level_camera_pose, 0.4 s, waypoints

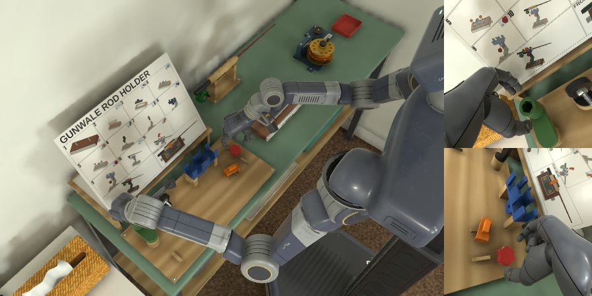R 43 1188 802, 0 100 0, -97 0 -26, 33, tips 15 13 124, 15 80 125, 6 44 75, -9 40 66, -22 39 59. L -255 1138 517, 0 100 0, 77 0 -64, 56, tips 15 -12 125, 23 -82 126, 6 -83 125, -10 -40 66, -21 -39 60. Base. Camera 1252, 0 83 55, 100 0 0
R511797451500600500403500474033t500500500i500500500m500500500r500500500l500500500 L436784379500600500577500436056t500500500i500500500m500500500r500500500l500500500 B500500500

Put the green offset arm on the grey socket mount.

R511805451500600500403500474034i500501500 L436793379500600500577500436057t500501500
